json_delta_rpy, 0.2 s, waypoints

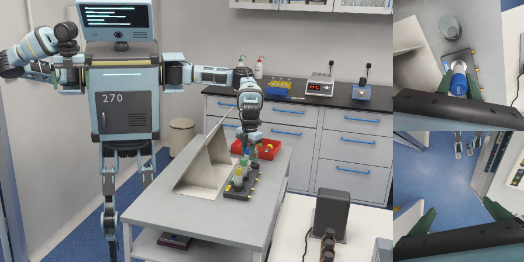R 389 -187 431, 0 0 -100, 0 100 0, 110. L 413 533 104, -1 0 -100, 84 54 0, 30. Base. Camera 1978 62 840, -92 14 -36, 15 99 1

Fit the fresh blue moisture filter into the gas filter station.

{"right": {"position": {"x": -0.2, "y": -0.2, "z": 0.4}}, "left": {"position": {"x": 0.0, "y": 0.0, "z": -9.0}, "rotation": {"roll": 0.0, "pitch": -0.1, "yaw": 0.0}, "grip": 0.19}, "base": {"forward": -0.2, "left": 0.0, "turn_left": 0.0}}
